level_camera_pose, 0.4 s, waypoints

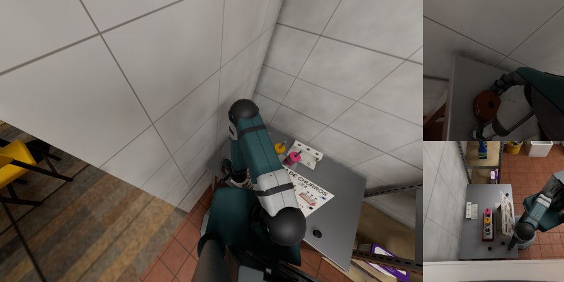R 97 913 319, 0 100 0, -27 0 96, 76, tips 15 1 124, 23 92 126, 6 92 125. Base. Camera 931, 0 86 51, 100 0 0
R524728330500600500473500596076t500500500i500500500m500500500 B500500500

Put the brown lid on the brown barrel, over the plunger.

R524728330500600499474500597062t500507500i500494500m501491500
